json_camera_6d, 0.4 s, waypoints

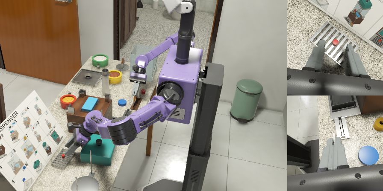R -52 -11 1938, -21 95 -24, -97 -18 16, 2. L -360 256 1578, -66 68 31, -20 -56 80, 40. Base. Camera 1206, 5 -82 -57
{"right": {"position": [-0.052, -0.011, 1.938], "rotation": [-0.111, -0.270, -0.956, -0.971, -0.177, 0.163], "gripper": 0.002}, "left": {"position": [-0.360, 0.256, 1.578], "rotation": [-0.719, -0.470, -0.512, -0.201, -0.565, 0.800], "gripper": 0.040}, "base": [0.000, 0.000, 0.000]}

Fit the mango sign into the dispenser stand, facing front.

{"right": {"position": [-0.087, 0.022, 1.868], "rotation": [-0.103, -0.274, -0.956, -0.975, -0.164, 0.152], "gripper": 0.000}, "left": {"position": [-0.360, 0.256, 1.578], "rotation": [-0.720, -0.469, -0.511, -0.201, -0.565, 0.801], "gripper": 0.040}, "base": [0.000, 0.000, 0.000]}
